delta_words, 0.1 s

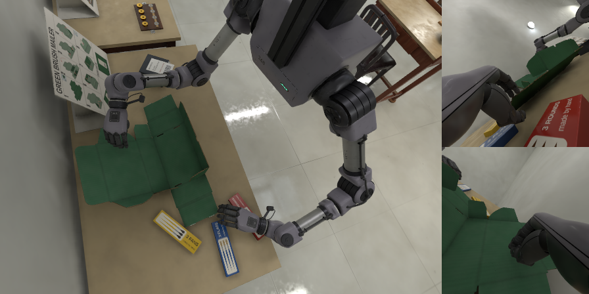R -237 827 347, 2 91 -42, 5 -42 -91, 0, tips 13 43 121, 21 52 126, 5 51 126, -11 51 122, -29 52 109. L 163 889 112, -75 62 23, 59 79 -18, 39, tips 15 -20 124, 23 -74 126, 5 -74 125, -13 -75 121, -34 -75 109. Base. Camera 1718, 15 91 40, 99 -17 0

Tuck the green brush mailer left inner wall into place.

R right 0 open 1t501499500i500498500m500499499r500500500l500500500 L left 26 down 5 away 8 tipaway 0 close 1t500500500i500500500m500501500r500500500l500500500 B500500500
